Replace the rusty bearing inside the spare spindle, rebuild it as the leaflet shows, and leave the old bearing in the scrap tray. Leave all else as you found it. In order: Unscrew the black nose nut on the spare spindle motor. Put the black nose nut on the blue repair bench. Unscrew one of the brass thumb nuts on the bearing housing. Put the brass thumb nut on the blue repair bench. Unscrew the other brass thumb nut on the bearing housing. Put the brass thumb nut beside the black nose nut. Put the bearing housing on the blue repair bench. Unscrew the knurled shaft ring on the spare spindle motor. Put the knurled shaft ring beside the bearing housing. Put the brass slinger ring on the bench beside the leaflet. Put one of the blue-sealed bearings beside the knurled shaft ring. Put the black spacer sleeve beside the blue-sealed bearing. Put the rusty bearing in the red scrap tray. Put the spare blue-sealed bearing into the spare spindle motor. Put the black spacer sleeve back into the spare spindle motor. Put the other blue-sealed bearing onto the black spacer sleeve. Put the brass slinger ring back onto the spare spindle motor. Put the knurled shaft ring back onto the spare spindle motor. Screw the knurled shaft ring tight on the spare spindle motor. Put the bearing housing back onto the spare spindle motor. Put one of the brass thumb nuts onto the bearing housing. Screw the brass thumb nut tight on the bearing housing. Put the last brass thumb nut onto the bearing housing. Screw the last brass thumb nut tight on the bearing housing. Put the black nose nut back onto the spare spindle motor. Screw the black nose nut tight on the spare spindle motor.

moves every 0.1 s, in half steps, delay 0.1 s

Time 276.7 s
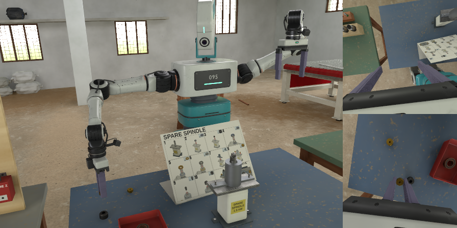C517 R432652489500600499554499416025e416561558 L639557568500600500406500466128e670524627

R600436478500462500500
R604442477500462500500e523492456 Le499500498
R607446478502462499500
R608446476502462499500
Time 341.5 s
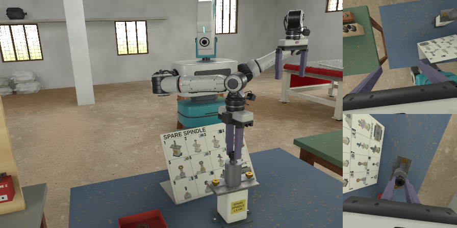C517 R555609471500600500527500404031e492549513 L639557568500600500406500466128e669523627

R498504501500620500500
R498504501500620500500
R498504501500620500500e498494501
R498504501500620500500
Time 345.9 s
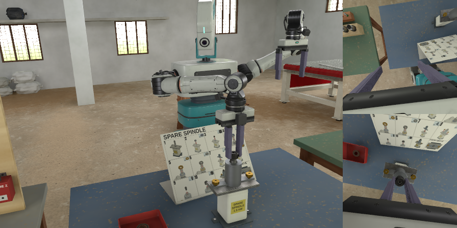C517 R555609471500600500592500539032e493550513 L639557568500600500406500466128e669523627

R500500500500510500500
R500500500500550500500
R500500500500594500500
R500500500500614500500
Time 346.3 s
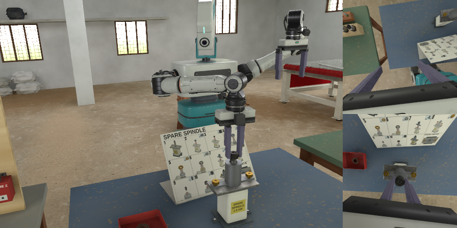C517 R555609471500600500600500503032e493549513 L639557568500600500406500466128e669523627

R500500500500618500500
R500500500500618500500
R500500500498618501500
R500500500498618501500
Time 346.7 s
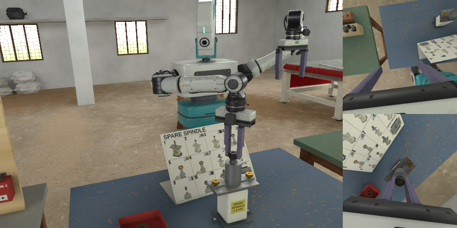C517 R555609471500600500565500424032e493549513 L639557568500600500406500466128e669523627

R500500500500620500500
R500500500499620498500
R500500500499618498500
R500500500500618500500
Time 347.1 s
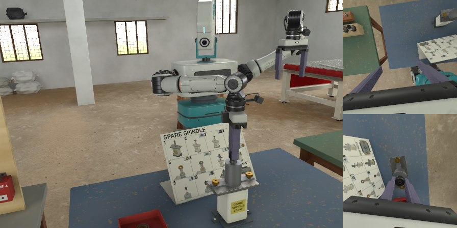C517 R555609471500600500481500402032e492549513 L639557568500600500406500466128e669523627

R500500500500618500500e499488503
R498500501498618501500
R498500501500618500500
R500500500500618500500
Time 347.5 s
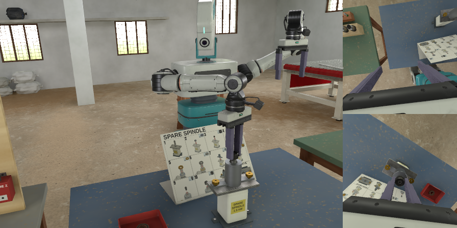C517 R555609471500600500411500454032e492547513 L640557568500600500406500466128e669524627

R500500500500620500500
R501500502500620500500
R501500502500618500500
R501500502500618500500
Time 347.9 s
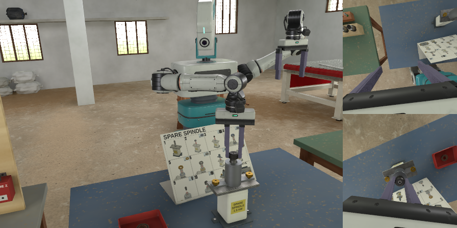C517 R555609471500600500409500541032e492546513 L639557568500600500406500466128e669524627

R501500502500618500500
R500500500500618500500
R500500500500610500500
R500500500500570500500
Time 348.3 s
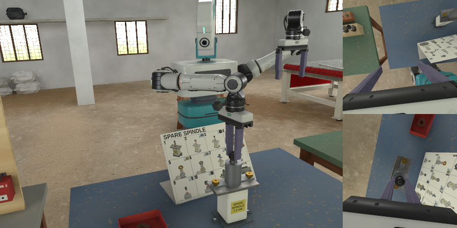C517 R555609471500600500472500596032e492545514 L639557568500600500406500466128e669524627

hold
hold
hold
R500500500500500500511
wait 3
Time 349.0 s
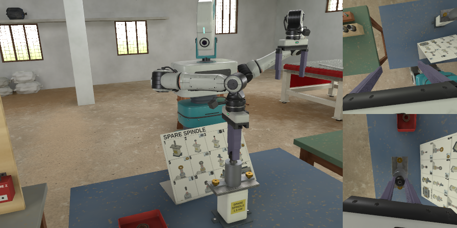C517 R555609471500600500483500599032e492545514 L639557568500600500406500466128e669524627

hold
hold
R500500500500474500500
R500500500500426500500
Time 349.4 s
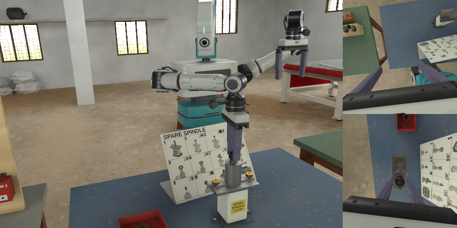C517 R555609471500600500480500598043e492545514 L639557568500600500406500466128e669524627

R500500500500392500500
R500500500500382500500
R500500500500382500500
R500500500500382500500
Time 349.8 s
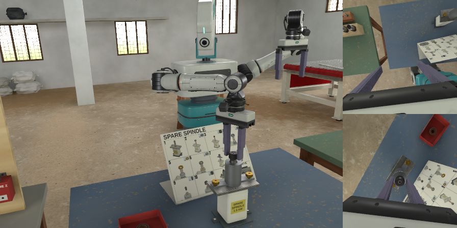C517 R555609471500600500416500555043e492547513 L639557568500600500406500466128e669524627

R500500500500382500500
R500500500500382500500
R500500500500382500500
R500502500500382500500
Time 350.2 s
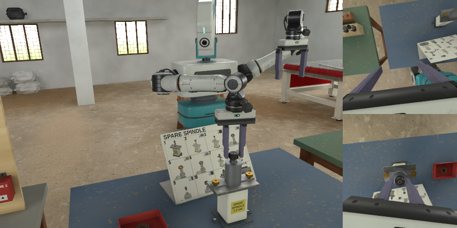C517 R555609471500600500405500469043e493548513 L639557568500600500406500466128e669524627

R500502500500382500500
R500500500500382500500
R500498500500382500500e498496501
R500500500500382500500
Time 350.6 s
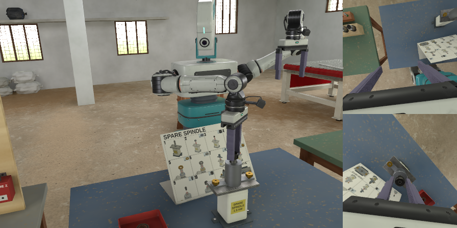C517 R555609471500600500464500407043e492548513 L639557568500600500406500466128e669523627

R500500500500382500500
R500500500500380500500
R500500500500380500500
R500500500500382500500
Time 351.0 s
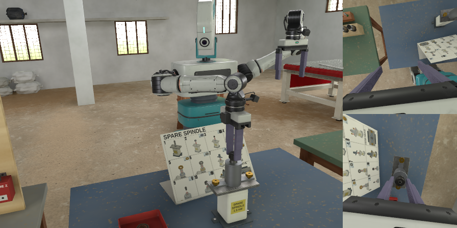C517 R555609471500600500551500414043e492549513 L639557568500600500406500466128e669523627

R500500500500382500500
R500500500501382502500
R500500500501382502500
R500500500500382500500
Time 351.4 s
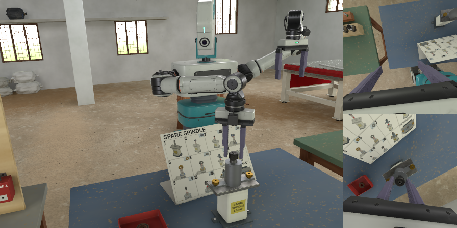C517 R555609471500600500599500486043e492550513 L639557568500600500406500466128e669523627

R500500500500408500460
R500500500500456500460
R500500500500490500460
R500500500500500500463
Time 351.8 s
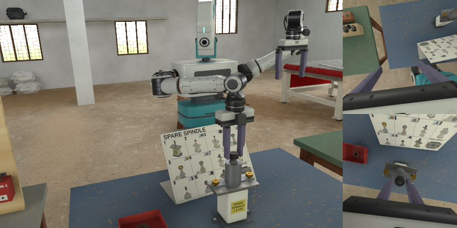C517 R555609471500600500592500539032e492550513 L639557568500600500406500466128e669523627

hold
hold
R500500500500528500500
R500500500500574500500
R500500500500606500500
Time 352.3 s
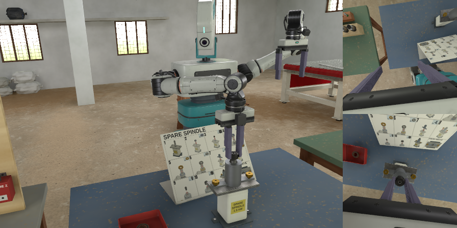C517 R555609471500600500597500523032e492550513 L639557568500600500406500466128e669523627

R500500500500618500500
R500500500500618500500
R500500500500618500500e501488502
R500500500500618500500
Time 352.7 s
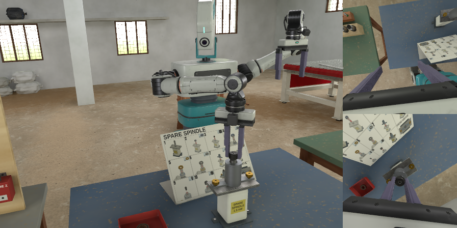C517 R555609471500600500580500440032e492549513 L639557568500600500406500466128e669524627

R500500500500618500500
R500500500500620500500
R500500500500620500500
R500500500500618500500
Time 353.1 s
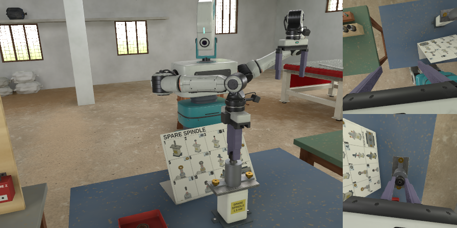C517 R555609471500600500503500400032e492548513 L639557568500600500406500466128e669524627

R500500500500618500500
R500500500500618500500
R500500500500618500500
R500500500500618500500
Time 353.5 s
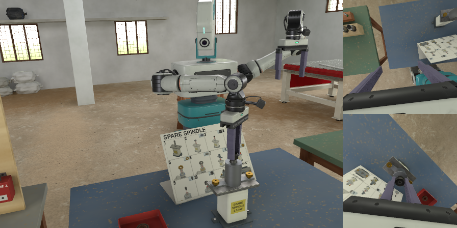C517 R555609471500600500424500435032e493548513 L639557568500600500406500466128e669524627

R500500500500620500500
R500500500500620500500
R500500500500618500500
R501500502500618500500
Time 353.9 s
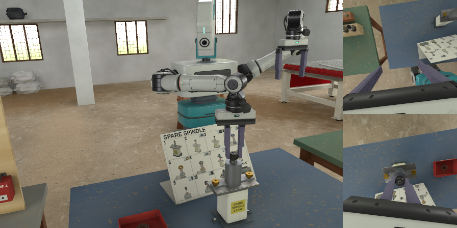C517 R555609471500600500402500519032e493547513 L639557568500600500406500466128e669524627

R501500502500618500500
R500500500500618500500
R500500500500618500500
R500500500500592500511
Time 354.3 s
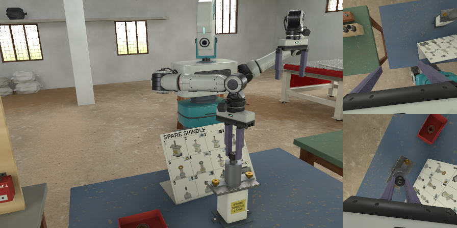C517 R555609471500600500454500589032e492546513 L639557568500600500406500466128e669524627

R500500500500544500500
hold
hold
R500500500500500500500
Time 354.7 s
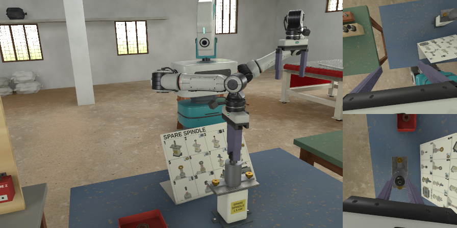C517 R555609471500600500483500598043e492546513 L639557568500600500406500466128e669524627

hold
R500500500500474500500
R500500500500426500500
R500502500500392500500
R500502500500382500500e498498501
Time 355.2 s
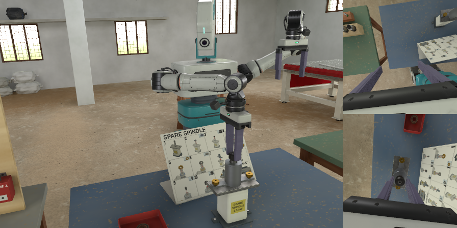C517 R555609471500600500449500586043e493547513 L639557568500600500406500466128e669524627

R500500500498382501500
R500498500498382501500
R500500500500382500500
R500500500500382500500
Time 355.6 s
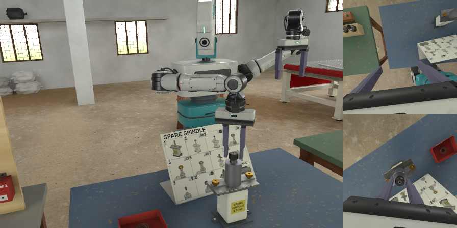C517 R555610471500600500401500514043e492547513 L639557568500600500406500466128e669523627

R500500500500382500500
R500500500500382500500
R500500500500382500500
R500500500501382502500
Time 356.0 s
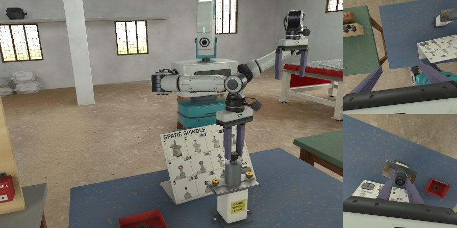C517 R555609471500600500427500431043e492548513 L639557568500600500406500466128e669523627

R500500500501382502500
R500500500500380500500
R500500500500380500500
R500500500500382500500
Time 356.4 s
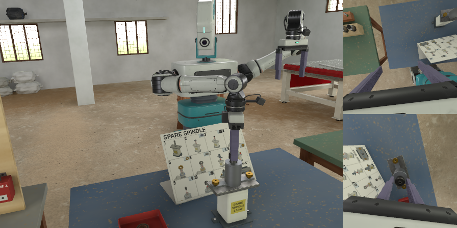C517 R555610471500600500509500400043e492549513 L640557568500600500406500466128e669523627

R500500500500382500500
R500500500500382500500
R500500500501382502500
R500500500501382502500
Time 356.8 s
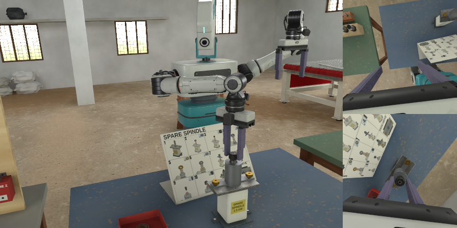C517 R555609471500600500583499445043e492550513 L639557568500600500406500466128e669523627

R500500500500382500500
R500502500500382500500
R500500500500408500500
R500500500500456500500
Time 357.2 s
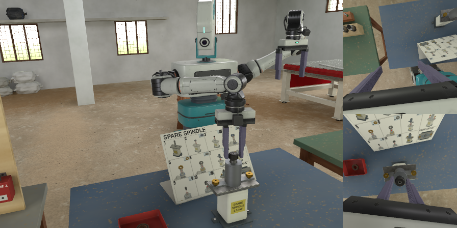C517 R555610471500600500596500528043e492551513 L639557568500600500406500466128e669523627

hold
hold
hold
R500500500500500500460
R500500500500500500460
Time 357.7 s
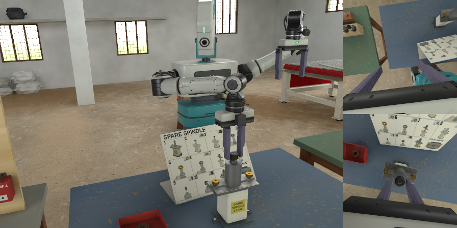C517 R555610471500600500592500538043e492551513 L639557568500600500406500466128e669523627

R500500500500500500460
R500500500500500500468
hold
hold
R500500500500526500500
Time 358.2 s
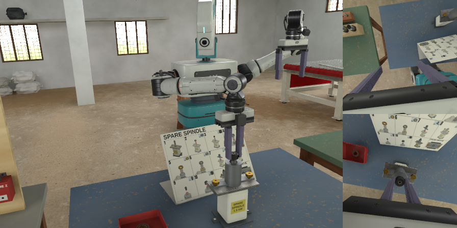C517 R555610471500600500592500538032e492551513 L639557568500600500406500466128e669523627

R500500500500572500500
R500500500500604500500e501488502
R500500500500614500500
R500500500500616500500
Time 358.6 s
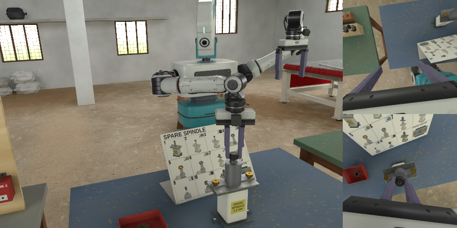C517 R555610471500600500596500471032e492549513 L639557568500600500406500466128e669524627

R500500500500616500500
R500500500500616500500
R500500500500616500500
R500500500500616500500
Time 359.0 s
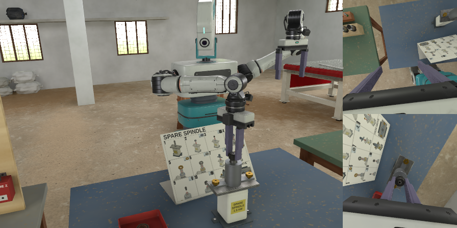C517 R555610471500600500539500408032e492549513 L639557568500600500406500466128e669524627

R500500500500614500500
R500500500500614500500
R500500500500616500500
R500500500500616500500
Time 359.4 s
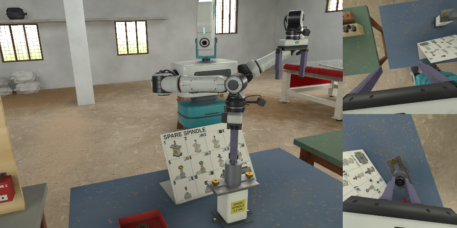C517 R555610471500600500455500411032e493548513 L639557568500600500406500466128e669524627

R500500500500616500500
R500500500500616500500
R500500500500616500500
R500500500498616501500
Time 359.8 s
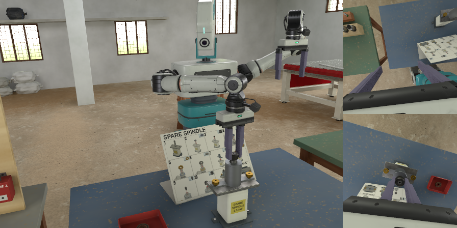C517 R555610471500600500403500478032e493548513 L639557568500600500406500466128e669524627

R500500500498614501500
R501500502500608500500
R501500502500598500500
R501500502500592500500
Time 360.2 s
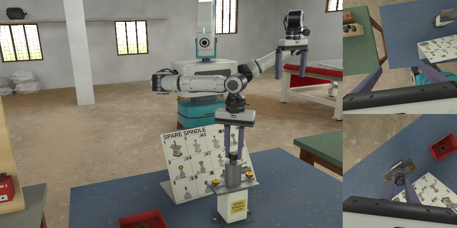C517 R555610471500600500417500555032e492547513 L639557568500600500406500466128e669524627

R500500500500588500500
R500500500500588500500
R500500500500590500500e501488502
R500500500500572500500
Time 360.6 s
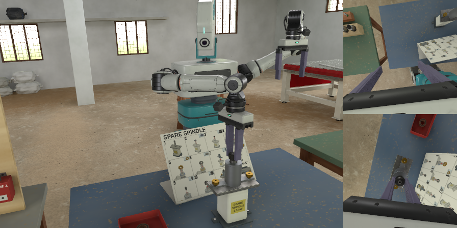C517 R555610471500600500466500594032e493546513 L639557568500600500406500466128e669524627

R500500500500538500500
R498500501500514500500
hold
hold
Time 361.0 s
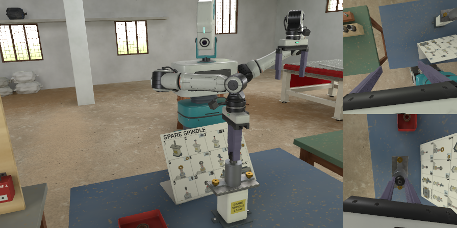C517 R555610471500600500482500598032e492545514 L640557568500600500406500466128e669523627

R498500501500502500511
hold
hold
hold
R499490498
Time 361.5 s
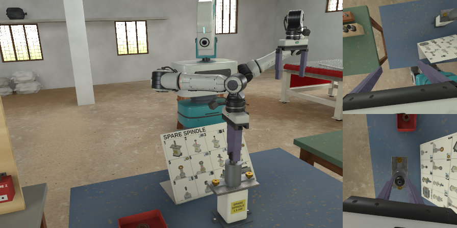C517 R555610472500600500483500599043e492545514 L639557568500600500406500466128e669523627

R502472499
R499454504500496500540
R497438510500490500540
R485436524500484500526
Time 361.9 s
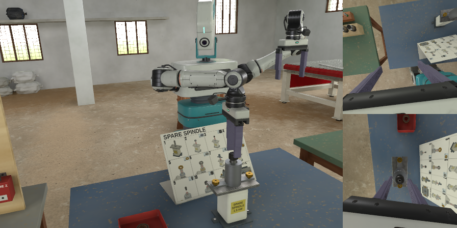C517 R554603472500600500481500598075e492541514 L639557568500600500406500466128e669523627

R471446550500476500500
R456466576500470500500
R444486595501466502500
R439510606503462501500
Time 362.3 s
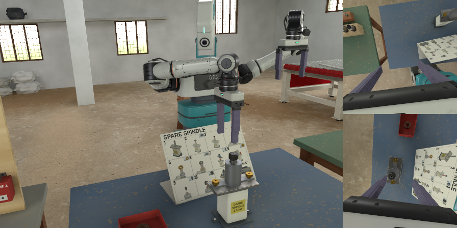C517 R547593485500600499463501593090e477537516 L639557568500600500406500466128e669524627

R439530606503462501500
R445548593503464501500
R458560574504468501500
R475558549504476501500
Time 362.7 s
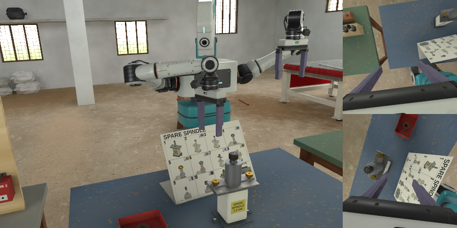C517 R535600506500600498439502579090e460541519 L639557568500600500406500466128e669524627

R488548525503482501500
R494532508
R499514503502496499500
hold
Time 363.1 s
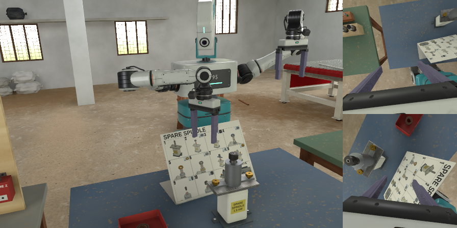C517 R532609510500600499430500572090e458545519 L639557568500600500406500466128e669524627

R500500500
hold
hold
hold
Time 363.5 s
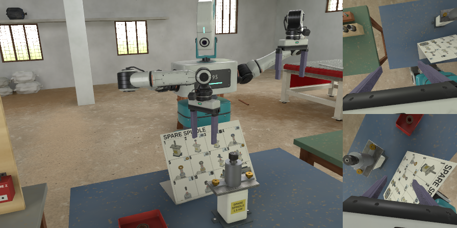C517 R532609511500600500430500571090e458545519 L639557568500600500406500466128e669523627

hold
hold
hold
hold
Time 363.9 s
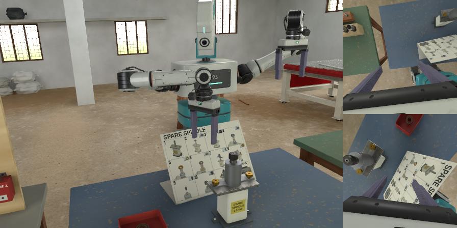C517 R532609510500600500430500571090e458545519 L639557568500600500406500466128e669523627

done
